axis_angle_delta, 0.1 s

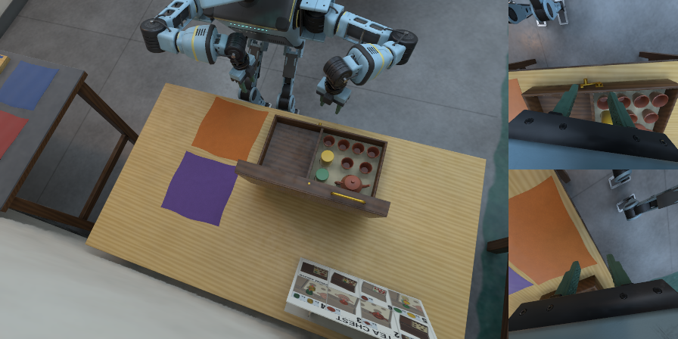R 379 54 135, 3 9 -100, -97 24 -1, 49. L 398 398 145, 1 0 -100, 28 96 0, 55. Base. Camera 1070 459 1222, -30 -22 -93, -33 94 -11

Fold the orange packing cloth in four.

right position: 1.7 -1.2 -0.3; rotation: -0.44 0.16 0.89 1.2
left position: 1.9 -2.6 -0.4; rotation: 0.00 0.00 -1.00 5.6
base: 0.0 0.0 0.0
